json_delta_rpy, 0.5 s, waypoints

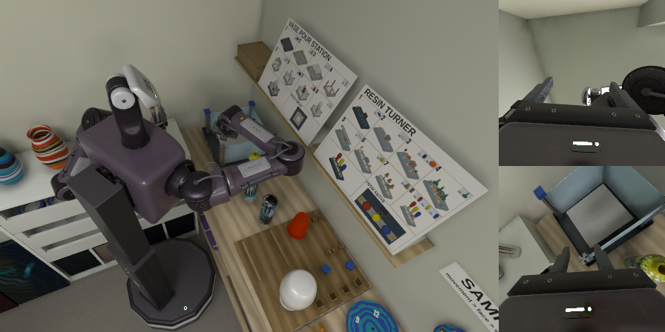R 493 4 243, 45 37 -82, 45 -88 -15, 46. L 230 185 429, 0 0 100, -95 32 0, 110. Base. Camera -255 -559 1174, 55 30 -78, 58 -81 9

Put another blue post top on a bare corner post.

{"right": {"position": {"x": -45.5, "y": -199.1, "z": -16.2}, "rotation": {"roll": -4.6, "pitch": 2.3, "yaw": -28.4}}, "left": {"position": {"x": 0.1, "y": -1.1, "z": 0.2}, "rotation": {"roll": -0.1, "pitch": 0.0, "yaw": 0.0}}}
